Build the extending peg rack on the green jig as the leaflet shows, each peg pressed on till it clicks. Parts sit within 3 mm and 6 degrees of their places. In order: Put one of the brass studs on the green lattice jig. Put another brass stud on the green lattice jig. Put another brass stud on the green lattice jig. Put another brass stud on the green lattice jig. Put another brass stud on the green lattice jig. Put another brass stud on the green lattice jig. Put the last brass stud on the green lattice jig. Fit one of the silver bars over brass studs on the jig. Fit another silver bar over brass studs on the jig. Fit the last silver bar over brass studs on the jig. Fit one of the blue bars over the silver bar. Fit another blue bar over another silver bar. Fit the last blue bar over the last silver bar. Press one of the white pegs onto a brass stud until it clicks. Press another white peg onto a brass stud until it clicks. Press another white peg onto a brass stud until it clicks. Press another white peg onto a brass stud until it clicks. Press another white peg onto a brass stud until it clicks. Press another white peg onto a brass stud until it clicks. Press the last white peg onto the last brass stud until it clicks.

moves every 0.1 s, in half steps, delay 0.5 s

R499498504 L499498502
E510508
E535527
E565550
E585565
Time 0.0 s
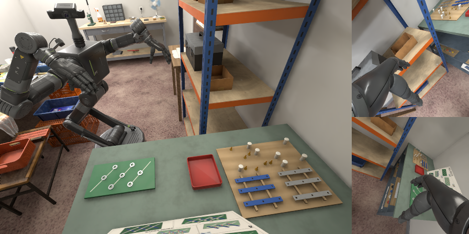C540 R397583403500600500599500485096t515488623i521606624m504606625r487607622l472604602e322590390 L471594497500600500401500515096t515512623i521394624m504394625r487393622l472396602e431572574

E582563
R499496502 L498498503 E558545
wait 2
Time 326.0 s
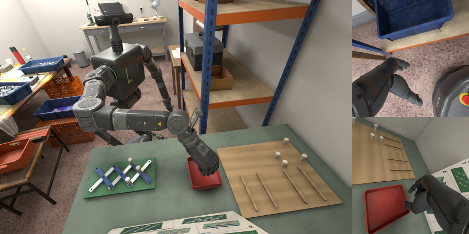C540 R529635334500600500582500442014t515527624i515568625m507543574r490540566l479539560e425583357 L466782575460584463427447458096t515512623i521394624m504394625r487393622l472396602e448654590

B530481544
B522486533
B514491521
hold
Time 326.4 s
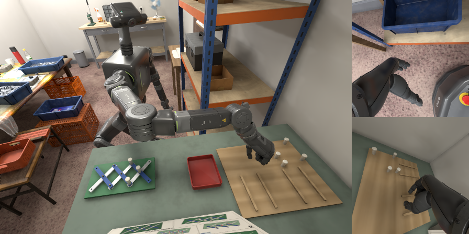C540 R578635344500600500592500461014t515527624i515568625m507543574r490540566l479539560e471583345 L463782567469584455438447443096t515512623i521394624m504394625r487393622l472396602e443654578

hold
hold
hold
hold
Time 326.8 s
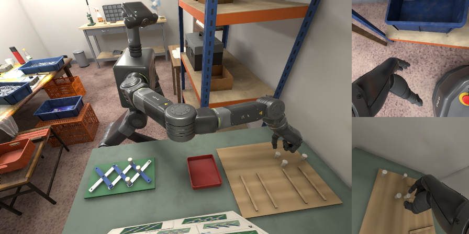C540 R603635355500600500596500472014t515527624i515568625m507543574r490540566l479539560e501583343 L463782562475584452445446436096t515512623i521394624m504394625r487393622l472396602e441654569

hold
hold
hold
R498502501
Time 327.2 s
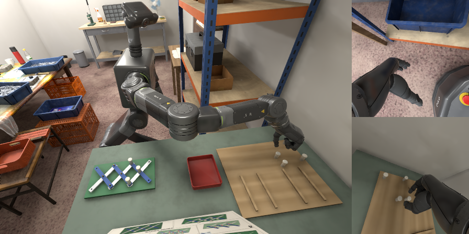C540 R604634356500600500596500473014t515527624i515568625m507543574r490540566l479539560e504583343 L463782562475584451445447436096t515512623i521394624m504394625r487393622l472396602e440654568

R502520506
R506540508
R507552510500498500500
R505552506
R501546502
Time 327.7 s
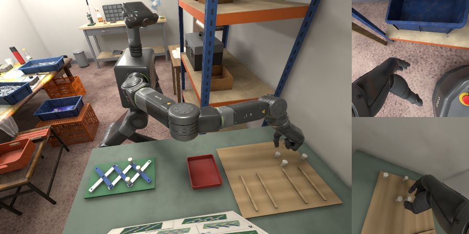C540 R604635356500600500596500473014t515527624i515568625m507543574r490540566l479539560e504583343 L463782562475584451445446436096t515512623i521394624m504394625r487393622l472396602e440654568

R500540500
R500530500
R498522501
R500510500
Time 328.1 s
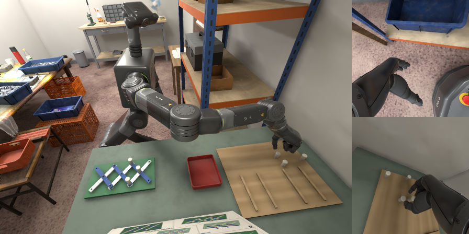C540 R605641357500600500596500473014t515527624i515568625m507543574r490540566l479539560e505586344 L463782562475584451445446436096t515512623i521394624m504394625r487393622l472396602e441654568

R500504500
hold
hold
hold
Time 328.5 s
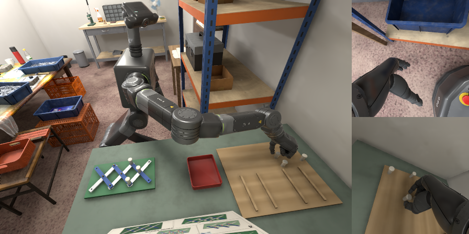C540 R605648358500600500596500474014t515527624i515568625m507543574r490540566l479539560e506589344 L463782562475584451445446436096t515512623i521394624m504394625r487393622l472396602e441654568

hold
R500496503
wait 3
R499500498
R500502497
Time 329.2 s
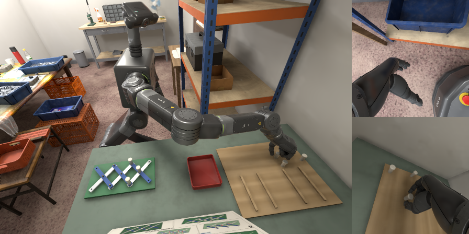C540 R605651358500600500596500474014t515527624i515568625m507543574r490540566l479539560e506590344 L463782562475584451445446436096t515512623i521394624m504394625r487393622l472396602e441654568

hold
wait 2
Rt500503500i500497500
Rt500505500i501495500
Rt500505500i501495500
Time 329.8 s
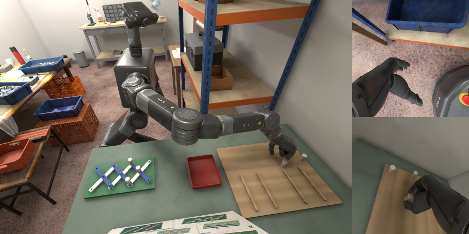C540 R605651358500600500596500474014t515527624i515568625m507543574r490540566l479539560e506590344 L463782562475584451445446436096t515512623i521394624m504394625r487393622l472396602e441654568

Rt500505500i501495500
Rt500505500i500495500
Rt500505500i500495500
Rt500505500i500495500
Rt500504499i500496499r500500499
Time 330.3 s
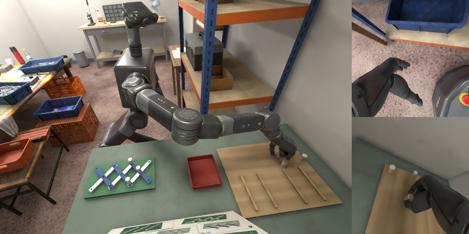C540 R605651358500600500596500474010t515529625i515565626m507543574r490540566l479539560e506590344 L463782562475584451445446436096t515512623i521394624m504394625r487393622l472396602e441654568

R499498498t500504498i501495498m500500497r500500497l500500498
R499494498
R500486500m500500497r500500497l500500497
R500478503m500500497r500501498
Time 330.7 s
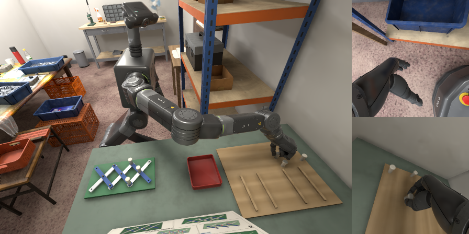C540 R605651358500600500596500474003t515534625i516560626m507543574r490540566l479539560e506590344 L463782562475584451445446436096t515512623i521394624m504394625r487393622l472396602e441654568

R498472501
R497454500e496476498
R494436502i500497499m500500499r500500499l500501499
R474430519499496498500
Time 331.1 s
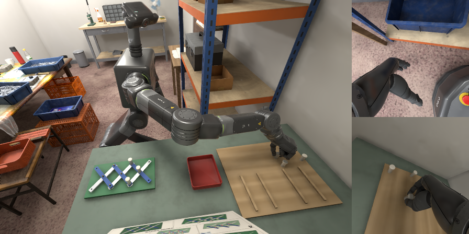C540 R605650357500600500596500474002t515534624i516559626m507544571r490540563l479539558e506590344 L463782562475584451445446436096t515512623i521394624m504394625r487393622l472396602e441654568

R449444535498492497500
R437464543499492496500
R441484538499494496500
R464498526
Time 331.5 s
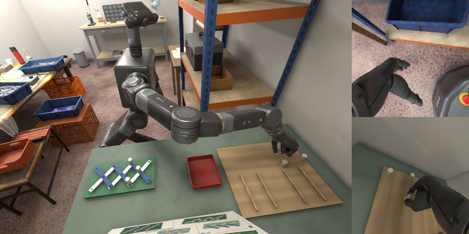C540 R605644358500600500596500474002t515534624i516559625m507544569r490541562l479539556e505588344 L463782562475584451445447436096t515512623i521394624m504394625r487393622l472396602e441654568

R485500511
hold
hold
R500500500
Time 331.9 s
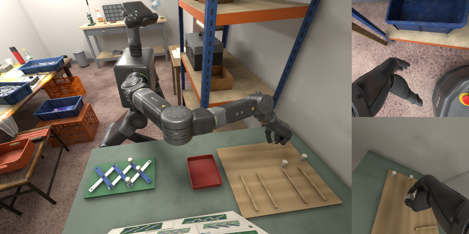C540 R596634364503600499597497478002t515534624i516559625m507544569r490541561l478540555e499584339 L463782562475584451445447436096t515512623i521394624m504394625r487393622l472396602e441654568

hold
B498501497
B492504489
B484508477
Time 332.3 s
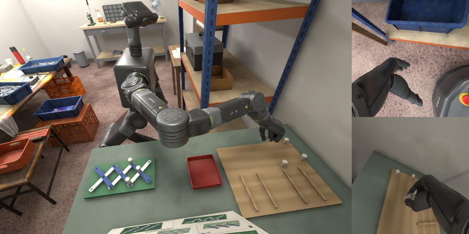C540 R593634366503600499598497478002t515534624i516559625m507544569r490541561l478540555e496584337 L463782562475584451445446436096t515512623i521394624m504394625r487393622l472396602e441654568

B475512464
B467516452
B461520442
B456524434
B451526428
